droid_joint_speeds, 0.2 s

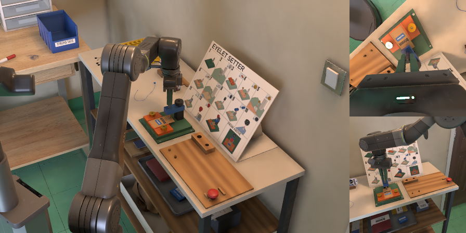R joints -26 50 52 1 79 79, 662 221 120, -2 1 -100, 80 60 -1, 11. Torso joints 425. Base. Camera -493 -709 1136, 63 50 -59, 62 -79 0

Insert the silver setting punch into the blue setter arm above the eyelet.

[0.00, 0.02, -0.01, 0.00, 0.00, 0.00, 1.00, 0.000, 0.000, 0.000, 0.00]
